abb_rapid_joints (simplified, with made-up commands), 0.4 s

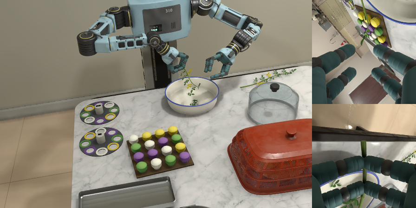R joints 87 40 -93 129 83 -50 -13, 340 48 853, 4 60 -80, -24 78 58, 0, tips 19 -6 109, 19 6 109, -19 6 109, -19 -6 109. L joints 45 54 -39 104 100 -44 -71, 570 122 941, 47 -80 -37, 37 56 -74, 22, tips 19 20 131, 19 -19 131, -19 -19 131, -19 19 131. Torso joints 570. Base. Camera 1951 -304 1786, -82 10 -57, 18 98 -9
T_ROB_R: MoveAbsJ [87.3,39.6,-93.2,129.0,82.6,-50.3,-12.7], v10, fine, tool0;
T_ROB_R: g_MoveTo 0.0;
T_ROB_R: Set_thumb [18.6,-6.0,109.0];
T_ROB_R: Set_index [18.6,6.3,108.8];
T_ROB_R: Set_middle [-18.6,5.9,109.0];
T_ROB_R: Set_ring [-18.6,-6.1,109.1];
T_ROB_L: MoveAbsJ [45.0,54.3,-39.4,104.5,100.1,-44.3,-70.6], v10, fine, tool0;
T_ROB_L: g_MoveTo 22.4;
T_ROB_L: Set_thumb [18.6,19.5,130.9];
T_ROB_L: Set_index [18.6,-19.1,130.8];
T_ROB_L: Set_middle [-18.6,-18.9,131.1];
T_ROB_L: Set_ring [-18.6,18.9,131.3];
Set_torso [569.7];
Set_base [0.0,0.0,0.0];

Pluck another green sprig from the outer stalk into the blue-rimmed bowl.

T_ROB_R: MoveAbsJ [93.5,37.8,-97.5,126.6,77.5,-61.2,-6.8], v150, fine, tool0;
T_ROB_R: g_MoveTo 0.3;
T_ROB_R: Set_thumb [18.6,0.1,104.8];
T_ROB_R: Set_index [18.6,-4.7,98.8];
T_ROB_R: Set_middle [-18.6,-4.1,101.5];
T_ROB_R: Set_ring [-18.6,4.9,100.1];
T_ROB_L: MoveAbsJ [48.2,47.5,-44.2,102.2,92.2,-42.6,-65.4], v100, fine, tool0;
T_ROB_L: g_MoveTo 22.2;
T_ROB_L: Set_thumb [18.6,20.4,131.1];
T_ROB_L: Set_index [18.6,-18.5,130.7];
T_ROB_L: Set_middle [-18.6,-18.9,131.0];
T_ROB_L: Set_ring [-18.6,18.9,131.4];
Set_torso [570.9];
